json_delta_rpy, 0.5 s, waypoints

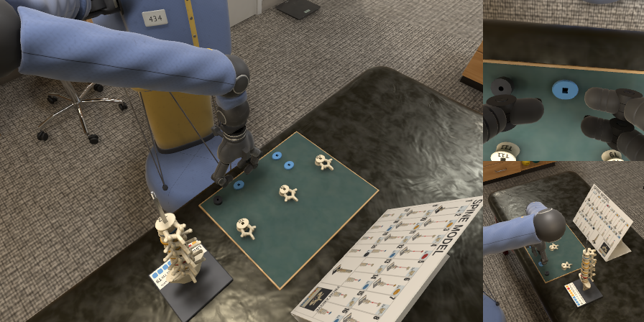R 564 16 742, 0 0 -100, -32 95 0, 36, tips 0 -30 158, 15 29 160, -15 28 160. Base. Camera 1097 -186 1551, -56 23 -79, 41 91 -3

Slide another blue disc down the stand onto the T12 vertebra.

{"arm": {"position": {"x": 2.2, "y": 1.0, "z": -58.4}, "rotation": {"roll": 0.1, "pitch": -0.1, "yaw": 0.8}, "thumb": {"thumb_x": 0.0, "thumb_y": 0.0, "thumb_z": 0.1}, "index": {"index_x": 0.0, "index_y": -0.2, "index_z": -0.2}, "middle": {"middle_x": 0.0, "middle_y": 0.3, "middle_z": 0.1}}}
